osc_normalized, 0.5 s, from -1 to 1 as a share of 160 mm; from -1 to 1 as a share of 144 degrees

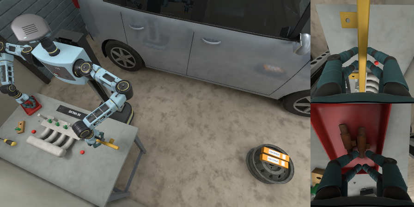R 322 -389 854, 6 13 -99, -90 43 0, 13, tips 18 -15 131, 19 14 131, -19 7 131, -19 -9 131. L 420 399 1017, 0 0 -100, 100 -1 0, 13, tips 19 15 131, 19 -14 131, -19 -14 130, -19 15 131. Base. Camera 511 877 1950, -42 -21 -88, -34 94 -6

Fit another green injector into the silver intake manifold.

[0.000, 0.000, 0.000, 0.000, 0.000, 0.000, 0.58, 0.000, -0.013, 0.000, 0.000, 0.024, 0.001, 0.000, 0.057, 0.001, 0.000, -0.051, 0.001, 0.000, 0.000, 0.000, 0.000, 0.000, 0.000, 1.00, 0.000, 0.000, 0.000, 0.000, 0.000, 0.000, 0.000, 0.000, 0.000, 0.000, 0.000, 0.000, 0.000, 0.000, 0.000]
